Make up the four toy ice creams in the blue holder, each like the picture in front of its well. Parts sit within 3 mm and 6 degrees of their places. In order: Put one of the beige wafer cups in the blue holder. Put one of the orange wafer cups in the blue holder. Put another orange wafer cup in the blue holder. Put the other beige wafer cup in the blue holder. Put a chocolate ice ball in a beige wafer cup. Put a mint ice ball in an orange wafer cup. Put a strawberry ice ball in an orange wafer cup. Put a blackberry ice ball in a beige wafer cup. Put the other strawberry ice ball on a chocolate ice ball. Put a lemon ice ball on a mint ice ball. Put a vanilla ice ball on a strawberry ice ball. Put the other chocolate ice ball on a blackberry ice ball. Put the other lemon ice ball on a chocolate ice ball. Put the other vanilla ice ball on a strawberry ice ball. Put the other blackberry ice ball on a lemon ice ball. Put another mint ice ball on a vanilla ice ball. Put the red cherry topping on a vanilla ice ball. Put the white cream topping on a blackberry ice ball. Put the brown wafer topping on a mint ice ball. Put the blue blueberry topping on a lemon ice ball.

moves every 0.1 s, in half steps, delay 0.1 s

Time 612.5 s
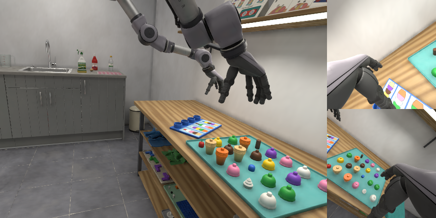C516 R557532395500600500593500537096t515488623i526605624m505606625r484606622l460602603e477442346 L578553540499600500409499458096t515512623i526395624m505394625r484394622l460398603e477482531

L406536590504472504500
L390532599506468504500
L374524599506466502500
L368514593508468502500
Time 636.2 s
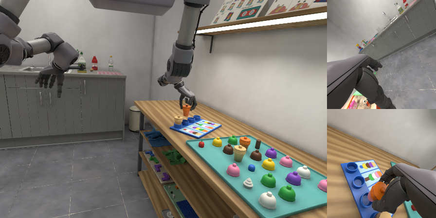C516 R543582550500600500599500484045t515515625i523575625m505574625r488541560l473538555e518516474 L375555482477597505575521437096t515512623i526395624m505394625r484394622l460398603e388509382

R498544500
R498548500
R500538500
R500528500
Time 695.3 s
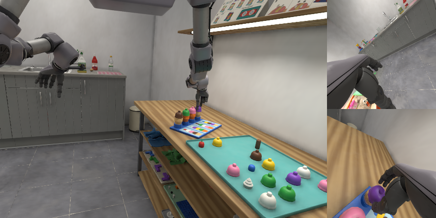C516 R566585580500600500533500594054t514510624i523579626m505578625r489541561l473539555e543510482 L375555482477597505575521437096t515512623i526395624m505394625r484394622l460398603e388509382

R504446440500518500500t501489500i501511500m500512500r500500503
R505472400500530500500t500491500i501509500m500510500r500500502
R507492375498538502500t500496500l500500501
R509498371500542502500
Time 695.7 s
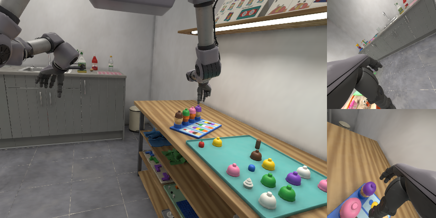C516 R567574568501600500545500589082t515497624i525594625m505594625r489540565l473538559e549515465 L375555482477597505575521437096t515512623i526395624m505394625r484394622l460398603e388509382

R509506373500542500500t500502500
R507514371498540500500
R507516373498540500500
R509516373498540500500
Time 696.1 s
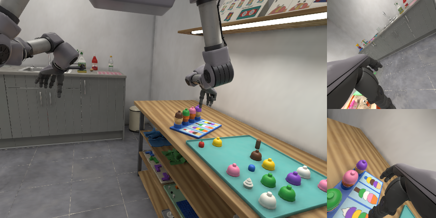C516 R568574544500600501567499574084t515497624i525596625m505596625r489540566l473538559e553518440 L375555482477597505575521437096t515512623i526395624m505394625r484394622l460398603e388509382

R509518373498540500500
R509520373498540500500
R507520373500540500500
R507520375500540500500
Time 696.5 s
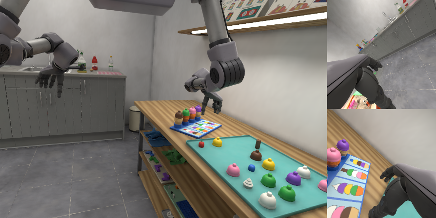C516 R570577513500600500588500548084t515497624i525596625m505596625r489540566l473538559e554515420 L375555482477597505575521437096t515512623i526395624m505394625r484394622l460398603e388509382

R507520375498540500500
R509520375498540500500
R509522373498540500500
R507522375500540500500
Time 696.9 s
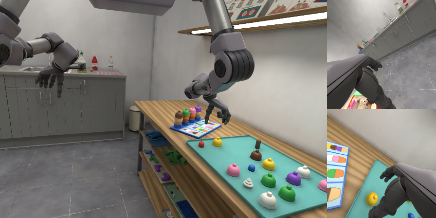C516 R572581485500600500598500519084t515497624i525596625m505596625r489540566l473538559e553508402 L375555482477597505575521437096t515512623i526395624m505394625r484394622l460398603e388509382

R506522377500540500500
R508524377498540500500
R510524377498540500500
R508522379500538500500
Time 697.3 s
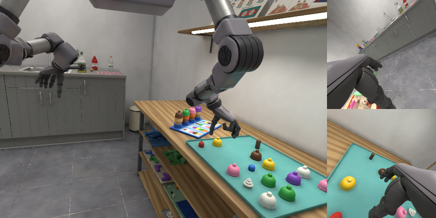C516 R574586458500600500599500489084t515497624i525596625m505596625r489540566l473538559e550500388 L375555482477597505575521437096t515512623i526395624m505394625r484394622l460398603e388509382

R507522385500536500500
R506520393498534500500
R506516414498528500500
R503512437500520500500
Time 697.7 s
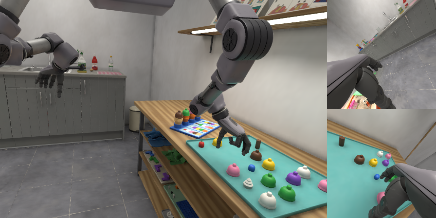C516 R575591433500600500592500462084t515497624i525596625m505596625r489540566l473538559e549492379 L375555482477597505575521437096t515512623i526395624m505394625r484394622l460398603e388509382

R501508459500512500500
R502506475498508500500
R502502489
R501500496500502500500
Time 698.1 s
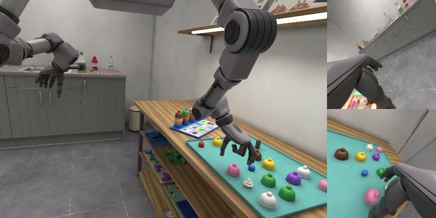C516 R576593422500600500588500452084t515497624i525596625m505596625r489540566l473538559e549489377 L375555481477597505575521437096t515512623i526395624m505394625r484394622l460398603e388509382

hold
hold
hold
R500526500t500504500i500495500m500496500
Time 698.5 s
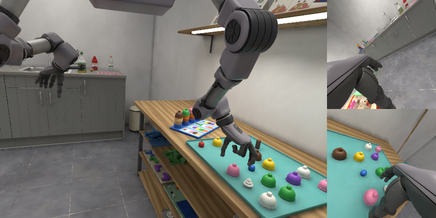C516 R576593422500600500587500451084t515497624i525596625m505596625r489540566l473538559e549488376 L375555482477597505575521437096t515512623i526395624m505394625r484394622l460398603e388509382

R500550500t500508500i499492500m500493500
R498556500t500510500i499490500m500490500
R500546500t500511500i499490500m500489500
R500532500t500511500i499489500m500489500
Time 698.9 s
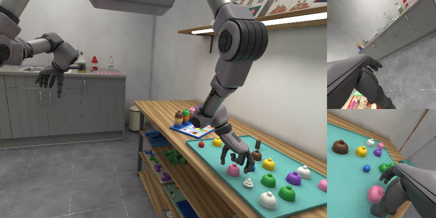C516 R576601422500600500587500451069t515505624i524588625m505589625r489540566l473538559e547494380 L375555482477597505575521437096t515512623i526395624m505394625r484394622l460398603e388509382

R500518500t500511500i499489500m500489500
R500508500t500510500i499489500m500489500
R500504500t500509500i500495500m500495500
Rt500497500i500501500m500495500
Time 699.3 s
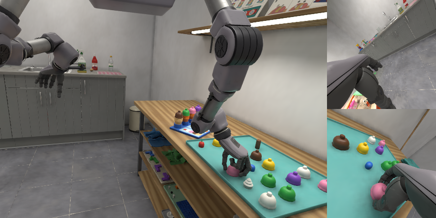C516 R576606422500600500587500451042t515517625i523574625m505574625r489540566l473538559e546497383 L375555482477597505575521437096t515512623i526395624m505394625r484394622l460398603e388509382

Rt501502500i500498500m500499500
Rt501504499r500500497l500500498
Rt500507499i500496499m500499499
Rm500498499r500500497l500500497
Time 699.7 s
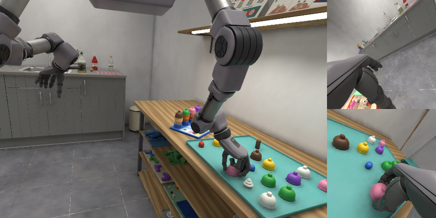C516 R576606422500600500587500451043t515516625i523574626m505574626r489540565l473538559e546497383 L375555482477597505575521437096t515512623i526395624m505394625r484394622l460398603e388509382

Rr500500497
R500496500i500496500m500497500l500500498
R497480507r500501498l500501498
R493464517
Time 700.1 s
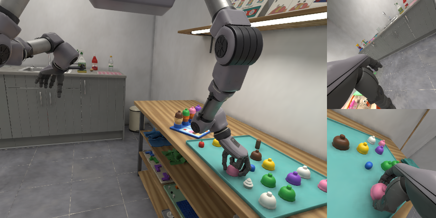C516 R576606422500600500587500451042t515517624i523574625m505574625r489540561l473538556e546496383 L375555482477597505575521437096t515512623i526395624m505394625r484394622l460398603e388509382

R483456545
R472456572
R461458594
R457460605
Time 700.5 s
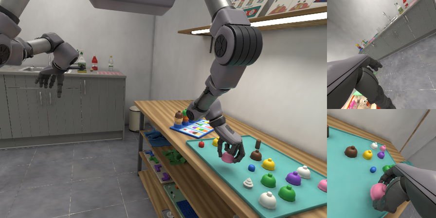C516 R571596433500600500587500451042t515517624i523574626m505573626r488541560l473539554e545496382 L375555482477597505575521437096t515512623i526395624m505394625r484394622l460398603e388509382

R456460611
R454460611
R456462609
R456462611
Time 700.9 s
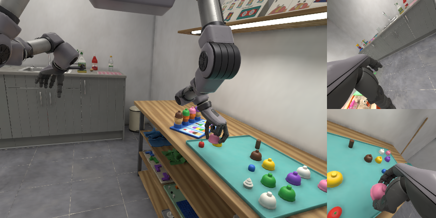C516 R562587457500600500587500451042t515517624i523574626m505573626r488541560l473539554e538507393 L375555482477597505575521437096t515512623i526395624m505394625r484394622l460398603e388509382

R456464611
R454464611
R456466609
R454466613
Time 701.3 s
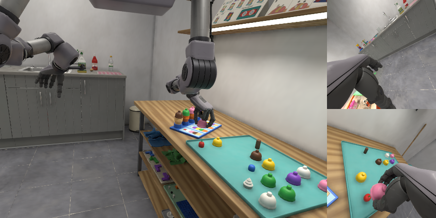C516 R553581478500600500587500451041t515517624i523574626m505573626r488541560l473539554e529517410 L375555482477597505575521437096t515512623i526395624m505394625r484394622l460398603e388509382

R454468611
R454468613
R454470611
R454470611
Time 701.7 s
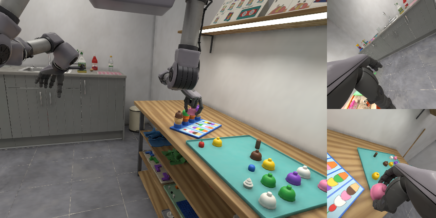C516 R542573505500600500587500451041t515517624i523574626m505573626r488541560l473539554e520522434 L375555482477597505575521437096t515512623i526395624m505394625r484394622l460398603e388509382

R459472604
R461476596t502505500
R469484578
R477494557
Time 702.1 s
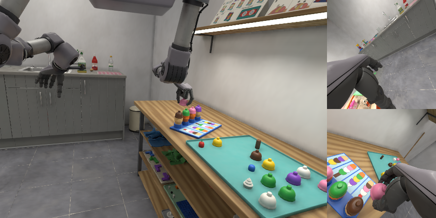C516 R533567527500600500587499451042t515517624i523574626m505573626r488541560l473539554e512520457 L375555482477597505575521437096t515512623i526395624m505394625r484394622l460398603e388509382

R486502537
R491506520t500506499
R495506509
R499504504
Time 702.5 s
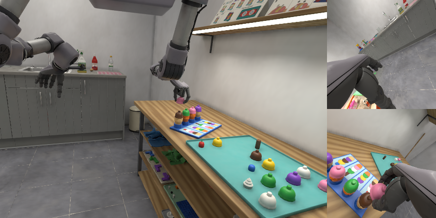C516 R530567534500600500587499451042t516517625i523574626m505573626r488541560l473539554e510518466 L375555482477597505575521437096t515512623i526395624m505394625r484394622l460398603e388509382

hold
R500500500
hold
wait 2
R502522498
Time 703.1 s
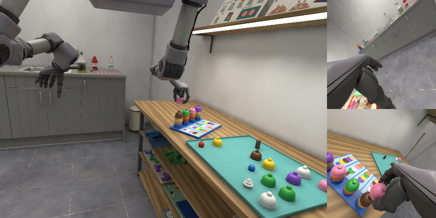C516 R530568534500600500587500451041t516517624i523574626m505573626r488541560l473539554e510517466 L375555482477597505575521437096t515512623i526395624m505394625r484394622l460398603e388509382

R502544498500500502500
R502548498
R502538500
R500528502
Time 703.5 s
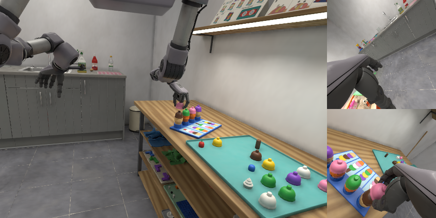C516 R530576534499600500587500451041t516517624i523574626m505573626r488541560l473539554e510517466 L375555482477597505575521437096t515512623i526395624m505394625r484394622l460398603e388509382

R500520500t499505499m500498499
R500516500
R500514500
R500512500
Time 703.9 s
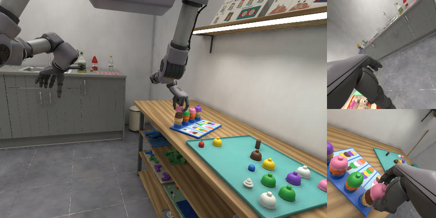C516 R530580534499600500587500451042t514517624i523574626m505573625r488541560l473539554e511517467 L375555482477597505575521437096t515512623i526395624m505394625r484394622l460398603e388509382

R500508500
hold
hold
Rt501504500i500498500
R500504498t500501500i500499500m500499500
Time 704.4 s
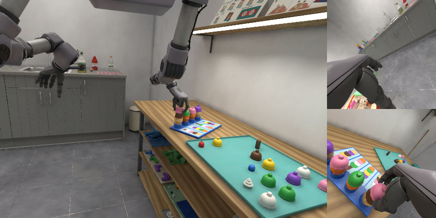C516 R530582534499600500587501451042t514516624i523573625m505573625r488541560l473539554e511517467 L375555482477597505575521437096t515512623i526395624m505394625r484394622l460398603e388509382

Rt500499500i500501500m500501500
R500504500
R500500500i500501500m500502500
R500490500t500499500i500501500
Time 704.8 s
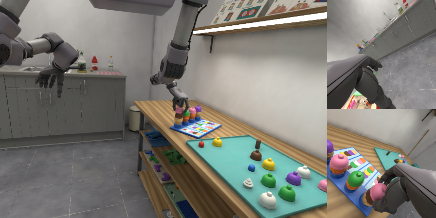C516 R530582534499600500587500451045t514515624i523575626m505574625r488541560l473539554e511517467 L375555482477597505575521437096t515512623i526395624m505394625r484394622l460398603e388509382

R500470498t500497500i500503500m500503500
R503454495t500494500i501508500m500508500r500500502l500500502
R521442482t501492500i501511500m500511500r500499504l500499503
R546444462t501490500i501511500m500512500r500499504l500499504
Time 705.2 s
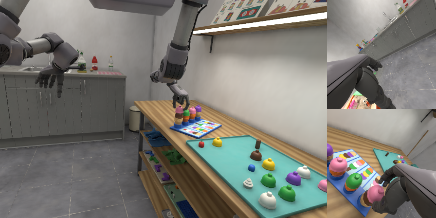C516 R530578534499600500587501451049t514513624i523577626m505576625r488541560l473539554e511518466 L375555482477597505575521437096t515512623i526395624m505394625r484394622l460398603e388509382

R572472433t501489500i501511500m500511500r500500503
R587508414t500490500i501510500m500510500r500500502l500500502
R592534407t500494500m500507500
R592548407t500498500
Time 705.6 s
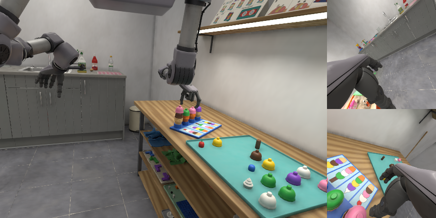C516 R544570521499600500587501451079t515499624i525593626m505593625r489540565l473538559e521522452 L375555482477597505575521437096t515512623i526395624m505394625r484394622l460398603e388509382

R585556413
R579558414
R575558414
R566552422
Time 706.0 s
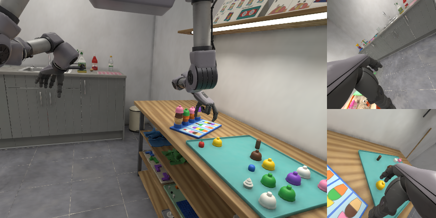C516 R563582501499600500587501451084t515497624i525596626m505596625r489540566l473538559e539521433 L375555482477597505575520437096t515512623i526395624m505394625r484394622l460398603e388509382

R550544439
R538534451
R523522470
R515512481
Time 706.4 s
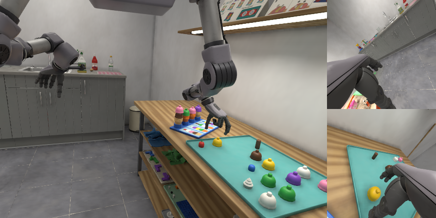C516 R575592487499600500587501451084t515497624i525596626m505596625r489540566l473538559e549517422 L375555482477597505575521437096t515512623i526395624m505394625r484394622l460398603e388509382

R507506491
R503504495
hold
hold
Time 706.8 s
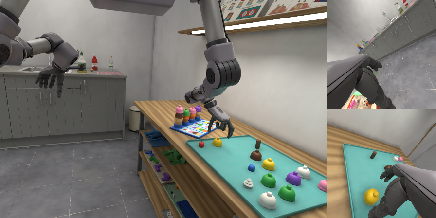C516 R577594484499600500587501451084t515497624i525596626m505596625r489540566l473538559e551516421 L375555482477597505575521437096t515512623i526395624m505394625r484394622l460398603e388509382

hold
R498522502t500504500i500498500m500496500
R496546503t500508500i499494500m500493500
R496552501t500510500i499491500m500490500
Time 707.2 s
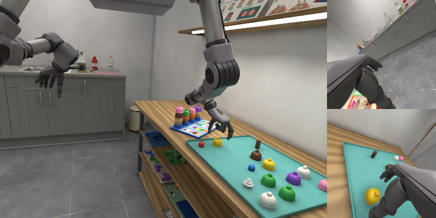C516 R577597485499600500587501451080t515499624i525595626m505594625r489540566l473538559e550516421 L376555482477597505575521437096t515512623i526395624m505394625r484394622l460398603e388509382

R498544500t500511500i499490500m500490500
R500530500t500511500i499490500m500489500
R500518500t500511500i499490500m500489500
R500508500t500510500i499489500m500489500
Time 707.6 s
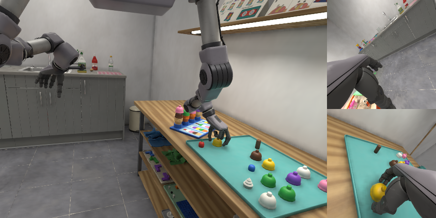C516 R576606485499600500587501451054t515513624i524582626m505581625r489540566l473538559e546518426 L375555482477597505575521437096t515512623i526395624m505394625r484394622l460398603e388509382

R500504500t500509500i499493500m500495500
Rt500498500i500495500
Rt500501499i500498499m500498499
Rt501504499i500497499m500497499r500500498l500500498
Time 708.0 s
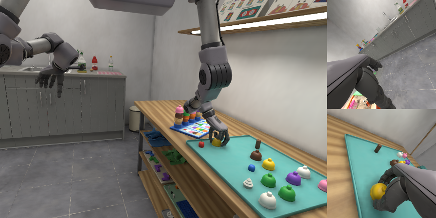C516 R576606485499600500587501451043t515517625i523574626m505574625r489540566l473538559e546519426 L375555482477597505575521437096t515512623i526395624m505394625r484394622l460398603e388509382

Rr500500497
Rt501506500l500500497
Rr500500497
R500496500t500505500l500500498
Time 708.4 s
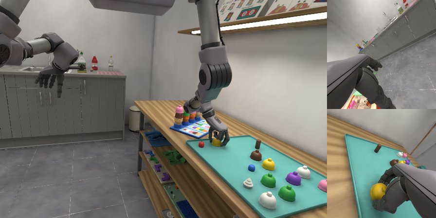C516 R576606485499600500587501451041t515517624i523574625m505574625r489540563l473538557e546519426 L375555482477597505575521437096t515512623i526395624m505394625r484394622l460398603e388509382

R499480504500500498500i500497500r500501498l500501498
R494462515
R484446537
R473438559
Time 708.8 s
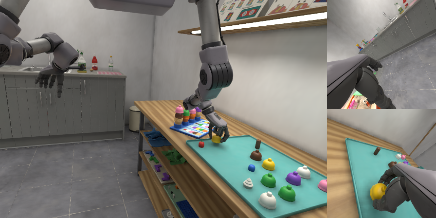C516 R576602486500600500587500451041t515518624i523574626m505574625r489541560l473539555e546518425 L375555481477597505575521437096t515512623i526395624m505394625r484394622l460398603e388509382

R463430579
R458430588
R455432593
R453432593
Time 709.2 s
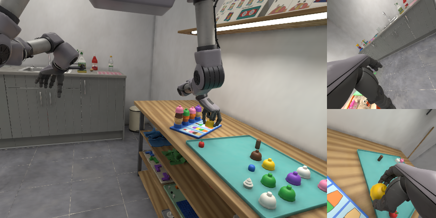C516 R568586504500600500587500451041t515518624i523574626m505574625r488541560l473539554e543520435 L375555482477597505575521437096t515512623i526395624m505394625r484394622l460398603e388509382

R453434591
R451434593
R449440592
R447444594
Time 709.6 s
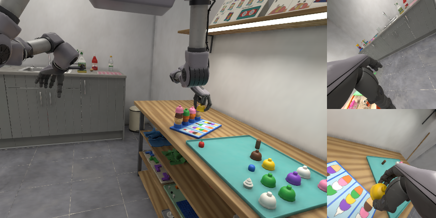C516 R557571524500600500587500451041t515518624i523574626m505574625r488541560l473539554e533521453 L375555482477597505575521437096t515512623i526395624m505394625r484394622l460398603e388509382

R445462593
R446484588
R455502570
R468510552
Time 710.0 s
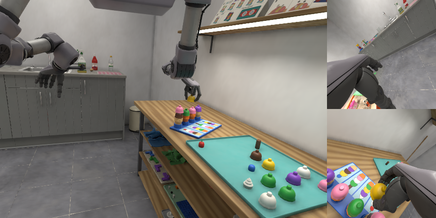C516 R547565541500600500587500451041t515518624i523574626m505574625r488541560l473539554e522516473 L375555482477597505575521437096t515512623i526395624m505394625r484394622l460398603e388509382

R481514530
R490512516
R495510507
hold
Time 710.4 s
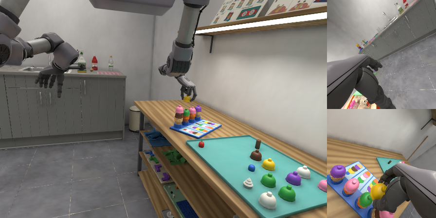C516 R542567549500600500587499451041t515518624i523574626m505574625r488541560l473539554e518512481 L375555482477597505575521437096t515512623i526395624m505394625r484394622l460398603e388509382

hold
hold
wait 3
R504522499
R506544499
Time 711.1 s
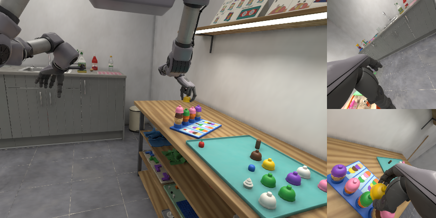C516 R541568549500600500587500451041t515518624i523574626m505574625r488541560l473539554e518512481 L375555482477597505575521437096t515512623i526395624m505394625r484394622l460398603e388509382

R506546497
R502536500
R500528500
R500522500
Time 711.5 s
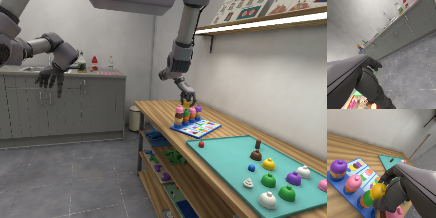C516 R542576549500600500587500451041t515518624i523574626m505574625r488541560l473539554e518512482 L375555482477597505575521437096t515512623i526395624m505394625r484394622l460398603e388509382

R500516500
R500512500
R500510500
R500508500
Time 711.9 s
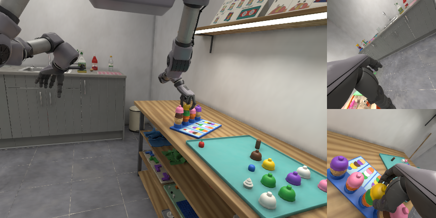C516 R542581549500600500587500451041t515518624i523574626m505574625r488541560l473539554e517511483 L375555482477597505575521437096t515512623i526395624m505394625r484394622l460398603e388509382

hold
hold
hold
R500504500t501502500i500499500m500499500
Rt500501500i500500501m500500501
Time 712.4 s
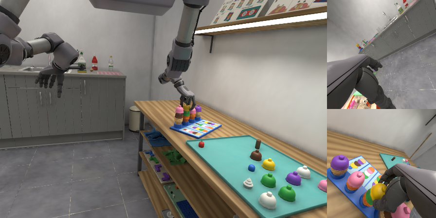C516 R542581549500600500587500451041t515518624i523574626m505574625r488541560l473539554e517511484 L375555482477597505575521437096t515512623i526395624m505394625r484394622l460398603e388509382

R500504498t500499500i500501500m500501500
hold
R500500498t500499500i500501499m500501499
R500490500t500499500i500502500m500502500
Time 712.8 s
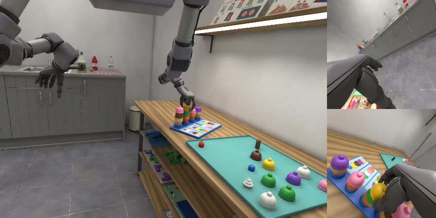C516 R542582549500600500587500451044t515516625i523575626m505575625r488541560l473539554e517511484 L375555482477597505575521437096t515512623i526395624m505394625r484394622l460398603e388509382

R500472500t500495500i500505500m500505500
R502454500t500492500i501508500m500509500r500499503l500499502
R512436490t500490500i501510500m500511500r500499504l500499504
R528430473t500490500i501511500m500511500r500499504
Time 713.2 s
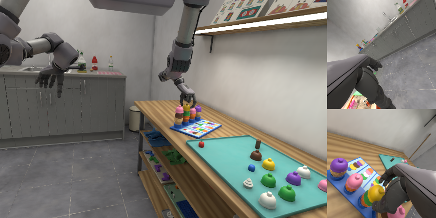C516 R542576549500600500587500451054t515511625i524580626m505580625r489541561l473538555e518512482 L375555482477597505575521437096t515512623i526395624m505394625r484394622l460398603e388509382

R555456444t500490500i501511500m500511500r500500503l500500503
R577490418t500492500i501509500m500509500
R587512404
R587516404
